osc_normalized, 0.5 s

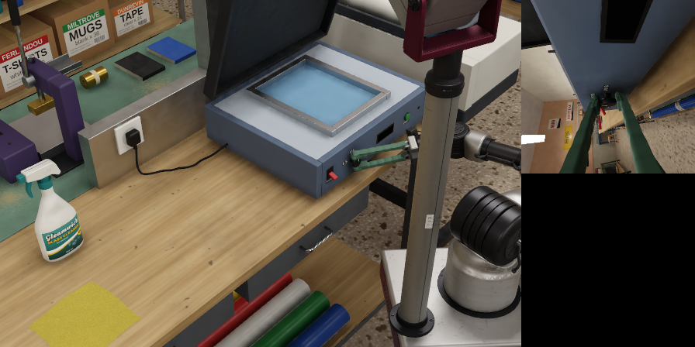R 535 189 63, -4 98 -19, 19 -18 -97, 29. Camera -1001 439 1274, 78 0 -63, -2 -100 -3

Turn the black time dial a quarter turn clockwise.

[-0.001, 0.000, 0.002, 0.010, -0.002, -0.002, -0.03]
